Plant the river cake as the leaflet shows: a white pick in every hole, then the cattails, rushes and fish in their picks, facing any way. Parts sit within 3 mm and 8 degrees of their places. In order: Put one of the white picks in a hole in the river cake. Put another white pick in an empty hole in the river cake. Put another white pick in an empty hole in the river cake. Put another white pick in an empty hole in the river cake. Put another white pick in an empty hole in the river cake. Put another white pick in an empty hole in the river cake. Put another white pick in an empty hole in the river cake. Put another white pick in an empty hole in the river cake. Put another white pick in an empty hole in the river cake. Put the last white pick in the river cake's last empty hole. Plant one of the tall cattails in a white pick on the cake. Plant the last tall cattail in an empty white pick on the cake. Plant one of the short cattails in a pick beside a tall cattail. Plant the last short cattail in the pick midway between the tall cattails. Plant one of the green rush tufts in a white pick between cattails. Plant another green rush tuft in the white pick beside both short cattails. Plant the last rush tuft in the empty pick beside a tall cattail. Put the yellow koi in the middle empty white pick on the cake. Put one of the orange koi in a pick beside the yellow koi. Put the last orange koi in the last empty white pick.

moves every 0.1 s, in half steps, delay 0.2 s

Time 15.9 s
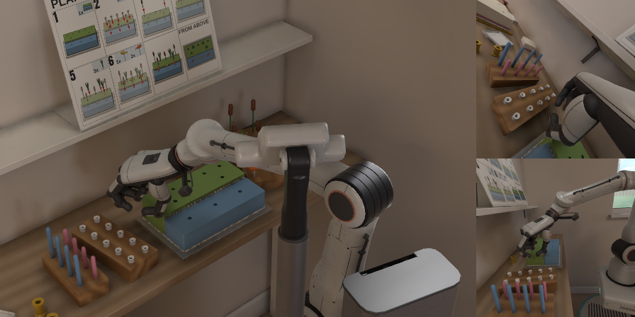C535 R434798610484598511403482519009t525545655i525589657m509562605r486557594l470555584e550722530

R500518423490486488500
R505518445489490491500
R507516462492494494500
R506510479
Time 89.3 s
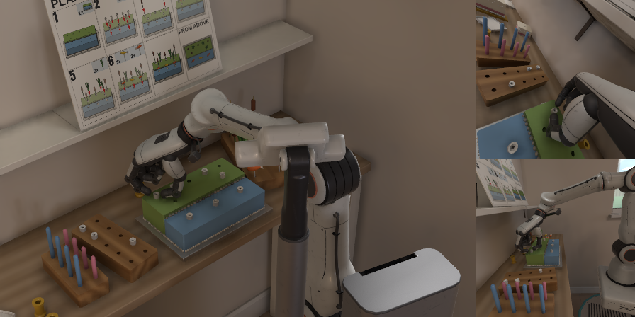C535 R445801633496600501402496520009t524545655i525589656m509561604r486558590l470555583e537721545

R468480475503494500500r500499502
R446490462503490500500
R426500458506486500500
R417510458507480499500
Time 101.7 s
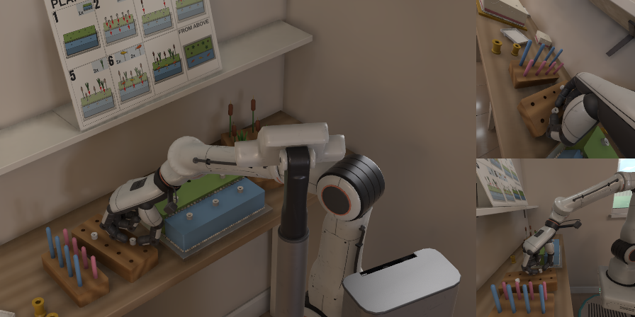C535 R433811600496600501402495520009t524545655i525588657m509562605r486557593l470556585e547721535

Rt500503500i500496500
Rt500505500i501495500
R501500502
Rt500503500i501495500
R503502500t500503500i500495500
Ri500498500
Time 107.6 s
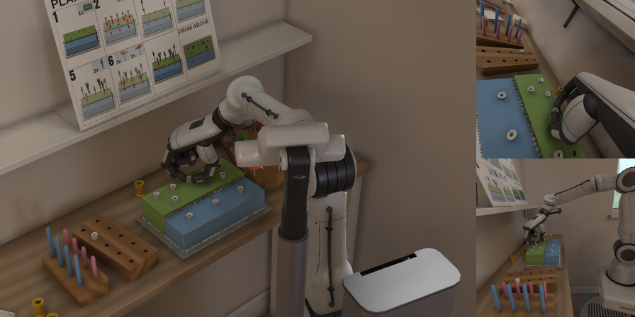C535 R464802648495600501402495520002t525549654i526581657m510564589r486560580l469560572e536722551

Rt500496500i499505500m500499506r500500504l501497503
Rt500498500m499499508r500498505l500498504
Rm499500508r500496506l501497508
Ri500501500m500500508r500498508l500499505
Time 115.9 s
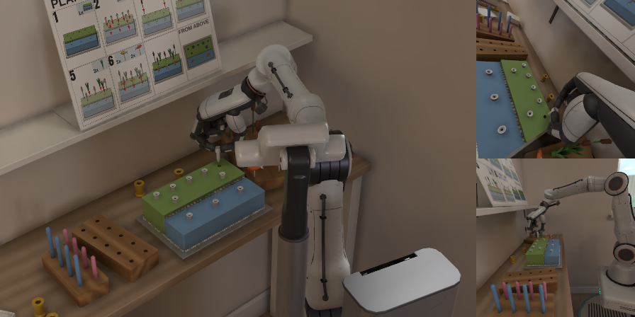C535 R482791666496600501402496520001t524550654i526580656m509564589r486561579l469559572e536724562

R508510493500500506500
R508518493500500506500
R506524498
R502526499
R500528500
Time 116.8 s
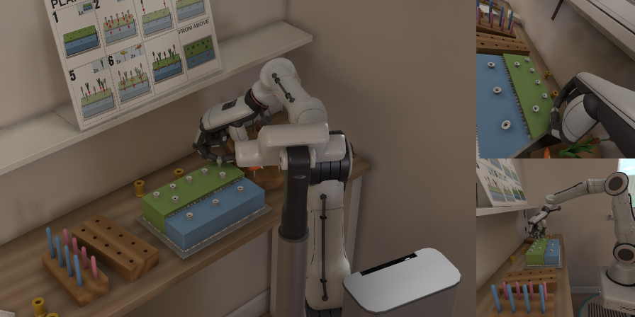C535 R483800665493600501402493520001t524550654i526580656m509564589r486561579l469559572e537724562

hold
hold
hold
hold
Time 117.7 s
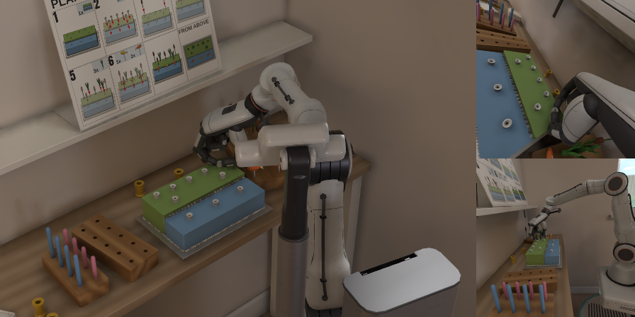C535 R483802665493600501402493520002t524549654i526581656m509564589r486561579l469559572e537724562

Rt500497500i500503500
Rt500496500i500504500
Rt500498500i499504500m500498507r500499502l500499502
Ri499503500m500499508r500497509l501497507
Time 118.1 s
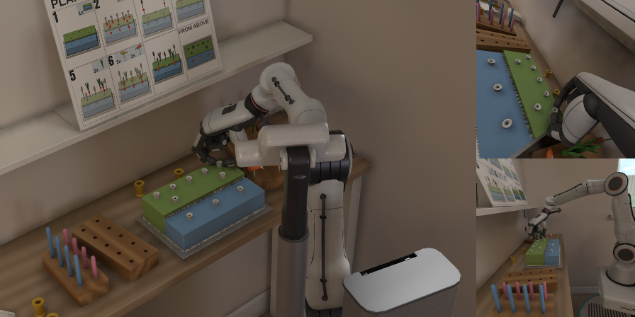C535 R483802665493600501402493520006t524547654i526584656m509564589r486561579l469559572e537724562

Rm500499508r500498506l500498506
Rm500500509r500496506l501498508
R500496497t501500501r500498505
Rm500499505
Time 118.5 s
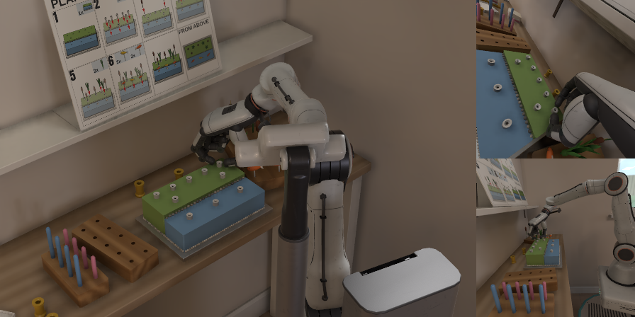C535 R483802665493600501402493520009t524545654i525588656m509562598r486559586l469556578e537724562

R502496499r500500503l501500503
R502490499m499500502r500500502
R502480499501502502500r500501502
R509474498504506505500r500501502
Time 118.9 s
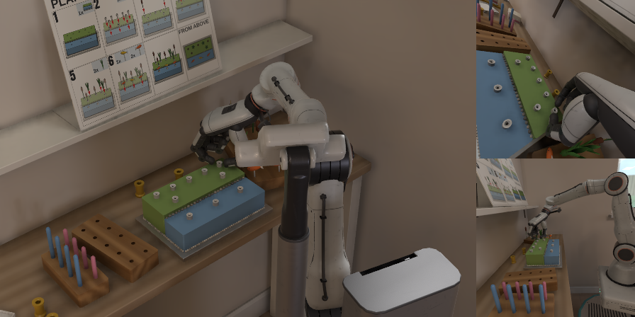C535 R483801665493600501402493520009t525545655i525588656m509561604r486556591l470555583e537724562

R520474499507512508500m500500501
R528472499512518511500
R537468503516524513500
R541466504519526513500
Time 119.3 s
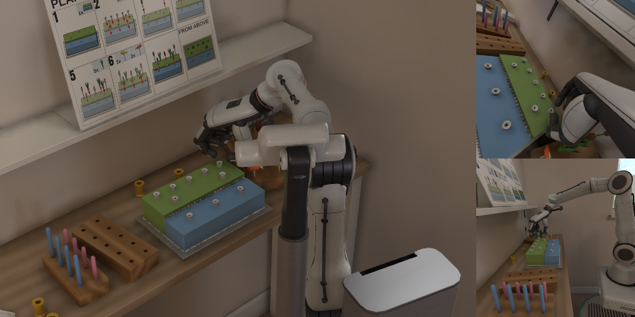C535 R486796665489599505404488526009t525545655i525588656m509561605r486557594l470555584e538723558

R543466507519528513500
R543468510520528511500
R542470512519528510500
R542472512521528509500
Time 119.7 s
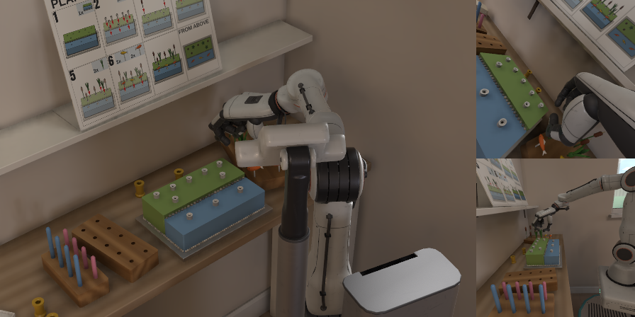C535 R494789668482596521413474542009t525545655i525588656m509561605r486557594l470555584e540721544

R542474512521528509500
R539476511521528509500
R538478510521530509500
R533482508519530507500
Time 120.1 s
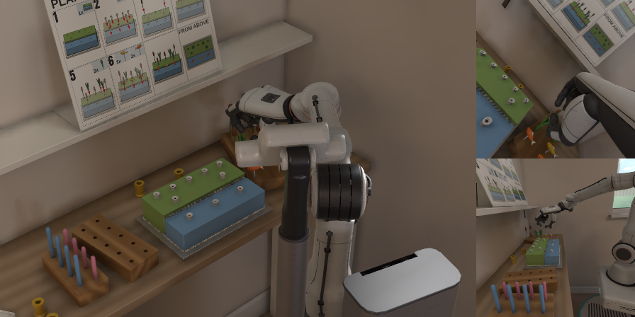C535 R503782672480590540426460555009t525545655i525588656m509561605r486557594l470555584e540721532

R529484506519532507500
R522488504518532508500
R517490501513532509500
R514494501509534511500
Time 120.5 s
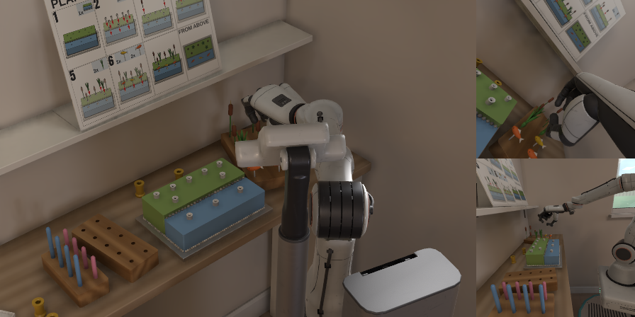C535 R510778675485582556443447563009t525545655i525588656m509561605r486557594l470555584e540723521

R510492502506534513500
R513492502502532514500
R518488503497532515500
R524484503493532517500
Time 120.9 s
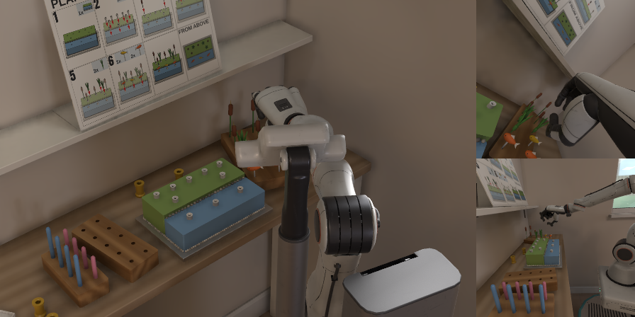C535 R514776676492577563466438571009t525545655i525588656m509561605r486557594l470555584e542725513

R530476504490530516500
R538468504487528516500
R542462503483526517500
R545456503480524520500
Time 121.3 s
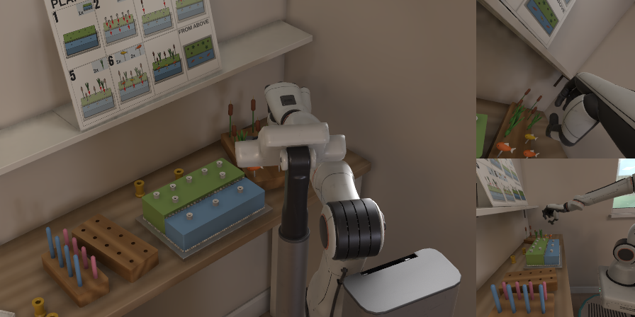C535 R519773676496580560492440580009t525545655i525588656m509561605r486557594l470555584e544726511

R542452503480522520500
R535454504482516516500
R529460506484510512500
R518470506488504508500
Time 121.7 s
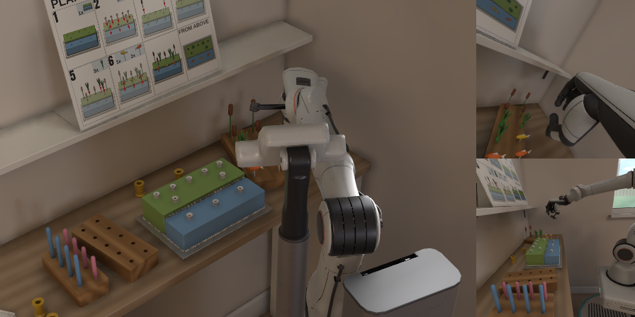C535 R528764676493587549513452587009t525545655i525588656m509561605r486557594l470555584e543725513

R508484503
R503496500
hold
hold
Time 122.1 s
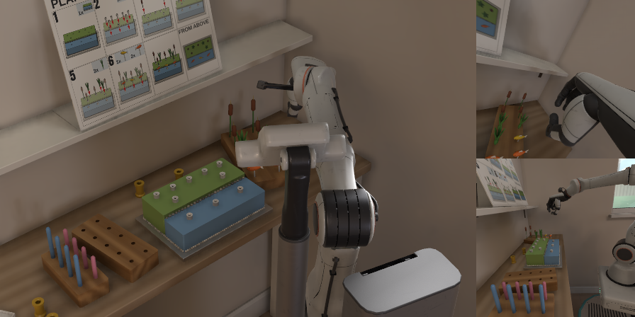C535 R531760677489590543518460590009t525545655i525588656m509561605r486557594l470555584e541724516

Rt500499501i499502503m500500501
Rt500490510i498515514m499502512
Rt499472521i500534522m498519547
Rt500453520i505549516m497561567
Rt499452509i507538506m499580555
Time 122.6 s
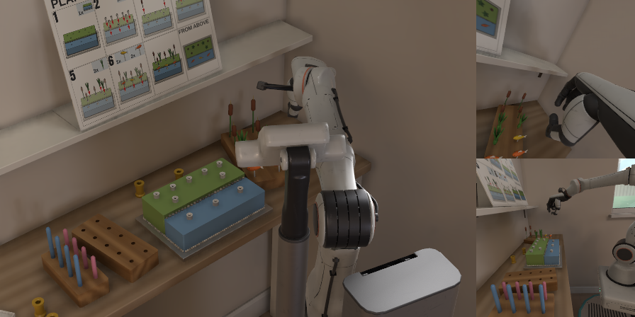C535 R531760677490590543518459589014t525542658i524593662m509561609r486557594l470555584e541724516

Rt497468499i508519499m501557524
Ri505508499m503529502
Ri503505499m502513499
Ri501504499
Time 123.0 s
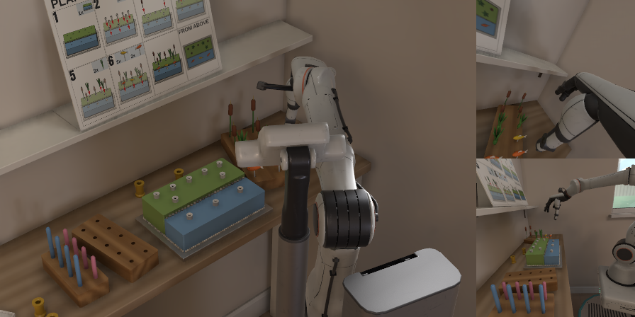C535 R531760677490590543518459589130t523489676i531643678m507636679r486557594l470555584e541724516

hold
hold
hold
hold
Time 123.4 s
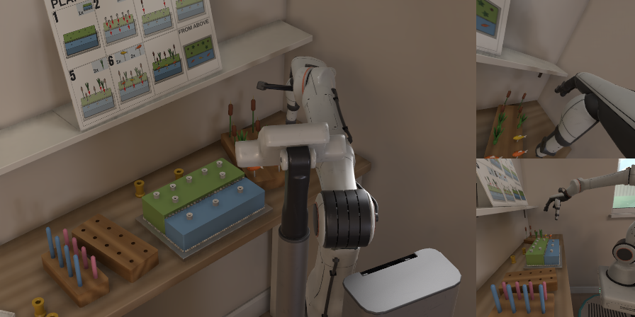C535 R531760677490590543518459589136t521485675i533646678m509649678r486557594l470555584e541724516

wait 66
R496496514498502504500t500507502i501500500m500499500
R492496531497502508500t500514502i501495500m500493500
R488506550495502512500t500517502i500490500m500488500
R484518561494502518500t500512500m500488500
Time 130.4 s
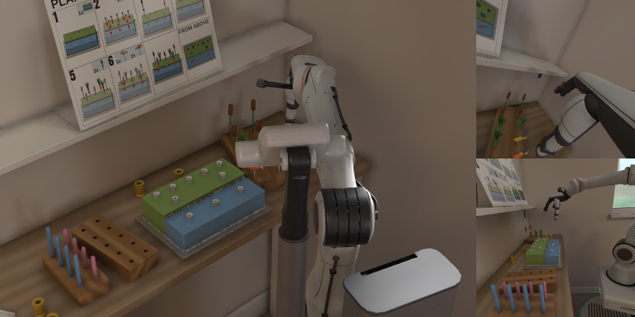C535 R530759679488590542519460590136t521488676i534644679m509648678r486557594l470555584e541724517

R479530568491502526500t500510500m500488500
R479536571491504532500t500510500i500495499m500488500
R478540569492504533500t500512500i500490500m500488500
R477542568490504535500t500510500i500490500m501488500
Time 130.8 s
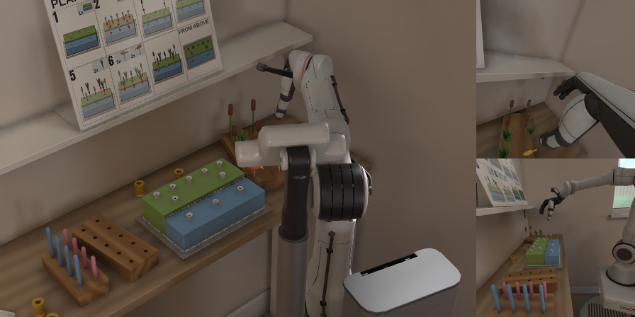C535 R526764692475590536526470592107t521505677i533634678m508632678r486557594l470555584e541721532

R477544565491504532500t500509500i500490500m501488500
R475546566491506532500t500508500i500490500m500488500
R474542559494504526500t500508500i500490500m500488500
R477536549497504521500t500508500i500489500m500488500
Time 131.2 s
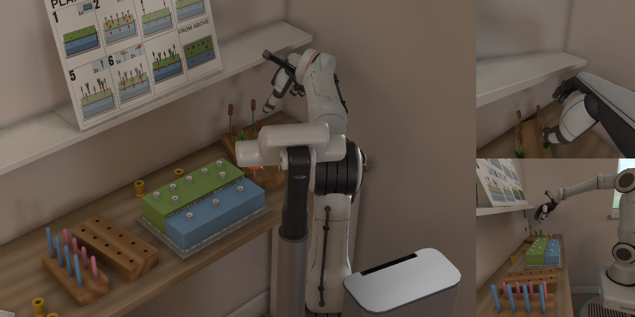C535 R519773706455584529534486593080t521518677i533621678m509617678r486557594l470555584e540722550

R482526534498504513500t500509500i500488500m500488500
R487516522501502507500t500509500i500488500m500488500
R492504509t500510500i500487500m500488500
Rt500510500i500487500m500494500
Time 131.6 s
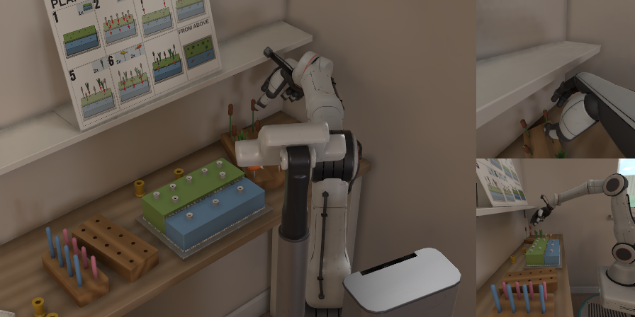C535 R514781716445579526537495593054t521529677i533607679m509601678r486557594l470555584e540724564

R500498497t500504500i500493500m500496500
Rt500504500i500495500
Rt500502499i500497499m500498499
Rt500507498i500495499m500497499r500500498l500500498
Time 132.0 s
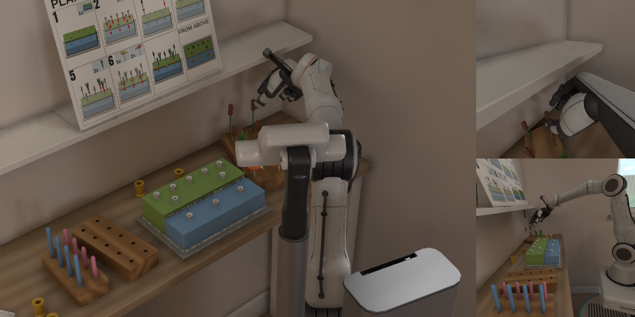C535 R513781717444578527537494593034t521538677i533593679m509592678r486557594l470555584e540725565

R500498497t500502500i500500499m500501500r499500500l500500501
R499498496i500501500m500501500r500500501l500500501
Rr500500501
hold
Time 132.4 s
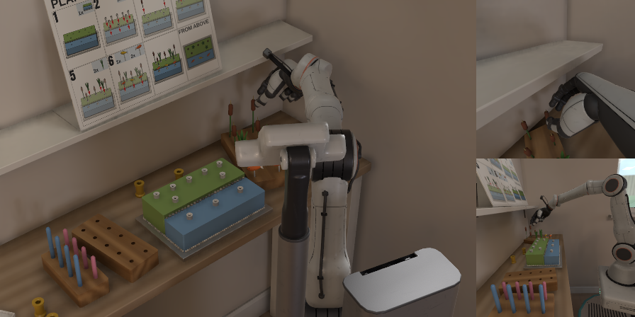C535 R513781717444578527537494593027t522542676i533590677m509591678r486557593l470555584e540725565

hold
R492508507
R484520512
R481528511
R482526507500500500500
